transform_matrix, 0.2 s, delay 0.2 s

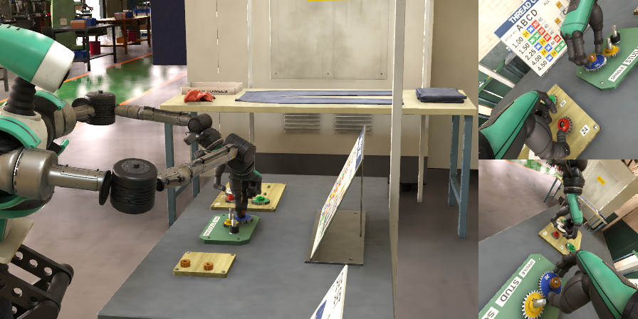R 619 97 47, 1 5 -100, 20 98 5, 36, tips 14 21 124, 24 72 125, 6 72 125, -10 40 66, -21 39 59. L 608 283 36, 0 -1 -100, -88 48 0, 21, tips 17 -22 106, 17 -72 107, 6 -44 74, -10 -40 67, -22 -39 59. Camera 497 -1736 619, 6 97 -23, 100 -7 -2
right matrix: -0.980 0.197 0.008 0.619 0.197 0.979 0.052 0.097 0.003 0.053 -0.999 0.047; gripper: 0.036; thumb: 0.014 0.021 0.124; index: 0.024 0.072 0.125; middle: 0.006 0.072 0.125; ring: -0.010 0.040 0.066; little: -0.021 0.039 0.059
left matrix: -0.477 -0.879 -0.003 0.608 -0.879 0.477 -0.006 0.283 0.007 0.000 -1.000 0.036; gripper: 0.021; thumb: 0.017 -0.022 0.106; index: 0.017 -0.072 0.107; middle: 0.006 -0.044 0.074; ring: -0.010 -0.040 0.067; little: -0.022 -0.039 0.059

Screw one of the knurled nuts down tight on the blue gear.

right matrix: -0.980 0.200 0.010 0.620 0.201 0.978 0.059 0.097 0.002 0.060 -0.998 0.046; gripper: 0.033; thumb: 0.015 0.024 0.124; index: 0.024 0.070 0.125; middle: 0.006 0.069 0.125; ring: -0.010 0.040 0.065
left matrix: -0.479 -0.878 -0.004 0.608 -0.878 0.479 -0.006 0.283 0.007 0.001 -1.000 0.032; thumb: 0.017 -0.021 0.106; index: 0.016 -0.072 0.107; middle: 0.006 -0.044 0.073; ring: -0.010 -0.040 0.066; little: -0.021 -0.039 0.060
